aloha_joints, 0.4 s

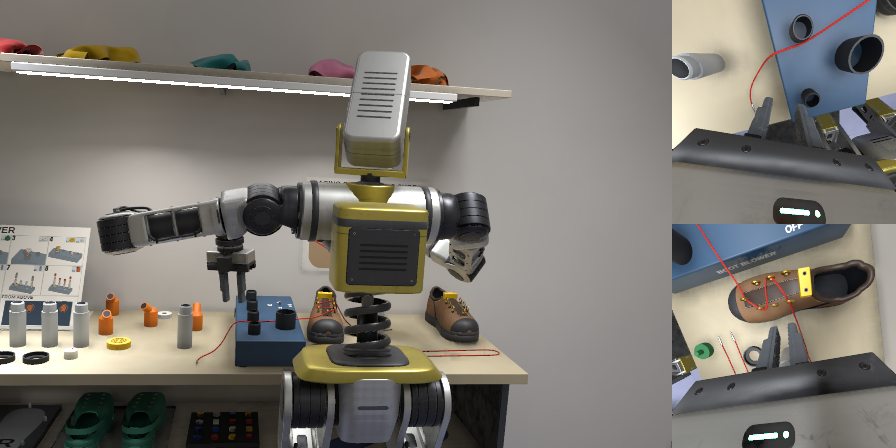R joints 56 22 -49 87 68 -95 -38, 492 -55 161, 2 35 -94, 100 -4 1, 13. L joints 17 77 -23 138 78 -89 26, 293 275 156, 6 -10 -99, -44 -89 7, 32. Torso joints 455. Base. Camera -1253 268 554, 98 -15 -13, -15 -99 6
[0.291, 1.342, -0.404, 2.410, 1.363, -1.547, 0.451, 0.29, 0.981, 0.378, -0.858, 1.523, 1.188, -1.657, -0.656, 0.12, 0.455, 0.000, 0.000, 0.000]

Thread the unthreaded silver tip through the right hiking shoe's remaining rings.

[0.178, 1.858, -0.560, 2.455, 1.465, -1.088, 0.639, 0.29, 0.948, 0.260, -0.885, 1.573, 1.120, -1.597, -0.468, 0.12, 0.455, 0.000, 0.000, 0.000]
